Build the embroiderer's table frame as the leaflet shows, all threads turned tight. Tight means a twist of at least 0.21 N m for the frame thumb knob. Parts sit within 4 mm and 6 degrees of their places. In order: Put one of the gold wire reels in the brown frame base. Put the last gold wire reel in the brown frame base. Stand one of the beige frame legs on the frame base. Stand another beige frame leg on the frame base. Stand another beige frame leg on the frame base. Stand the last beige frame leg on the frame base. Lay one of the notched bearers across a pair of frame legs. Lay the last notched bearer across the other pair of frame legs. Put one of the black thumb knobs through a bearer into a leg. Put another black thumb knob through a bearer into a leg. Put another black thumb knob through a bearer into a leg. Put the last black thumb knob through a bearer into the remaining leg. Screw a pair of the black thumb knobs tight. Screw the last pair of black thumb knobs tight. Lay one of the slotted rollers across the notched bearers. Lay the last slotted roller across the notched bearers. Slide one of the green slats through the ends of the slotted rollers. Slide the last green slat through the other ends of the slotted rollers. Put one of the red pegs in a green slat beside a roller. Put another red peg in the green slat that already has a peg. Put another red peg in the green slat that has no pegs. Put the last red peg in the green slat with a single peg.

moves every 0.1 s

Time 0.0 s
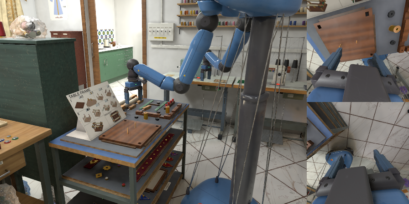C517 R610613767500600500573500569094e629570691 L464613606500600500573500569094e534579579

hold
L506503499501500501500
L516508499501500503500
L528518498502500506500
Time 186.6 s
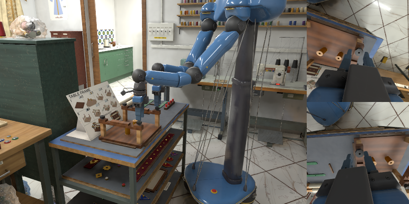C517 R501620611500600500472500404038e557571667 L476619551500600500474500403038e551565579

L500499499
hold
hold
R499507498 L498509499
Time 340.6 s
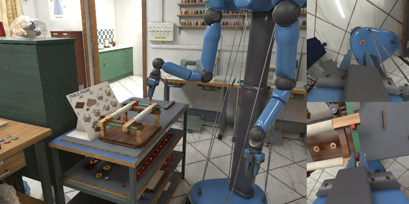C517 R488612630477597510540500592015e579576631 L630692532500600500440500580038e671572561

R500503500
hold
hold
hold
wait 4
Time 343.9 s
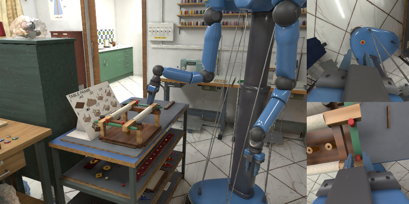C517 R488623630476597510539500592031e581576631 L630692532500600500440500580038e671572561

R501490500501500501500
R502480499
R504473498
R504471498
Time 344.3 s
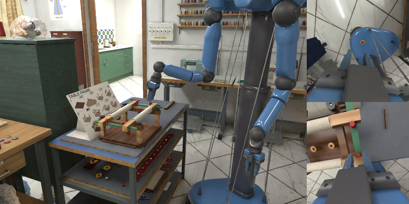C517 R489615629475596511539500592031e581576631 L630692532500600500440500580038e671572561

R503476499
R502484499
R501492500
hold
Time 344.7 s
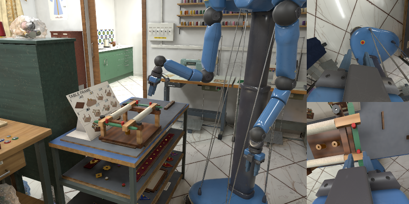C517 R490608629475596511539500592031e580576631 L630692532500600500440500580038e671572561

hold
hold
hold
hold
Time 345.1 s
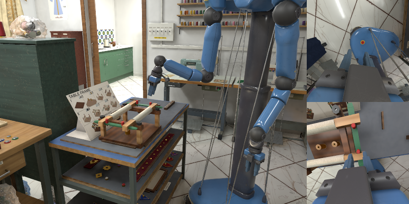C517 R490608629475596511539500592031e580576631 L630692532500600500440500580038e671572561

hold
hold
hold
hold
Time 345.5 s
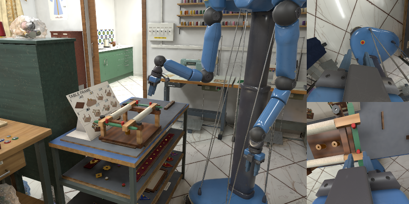C517 R490608629475596511539500592031e580576631 L630692532500600500440500580038e671572561

done
